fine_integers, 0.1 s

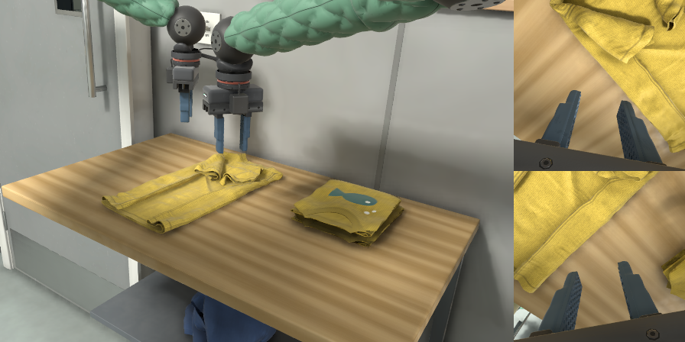R 733 -104 965, 0 0 -100, 83 -55 1, 40. L 839 114 968, 0 0 -100, -83 -56 0, 40. Base. Camera -13 -658 1283, 78 51 -37, 56 -82 5
73330,-10425,96537,27656,14810,45,3985,83903,11432,96755,-27738,14694,37,3996,0,0,0

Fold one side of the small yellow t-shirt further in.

70595,-10081,96211,28757,12601,-43,3985,83745,11037,96461,-28795,12460,-3,3996,0,7,1
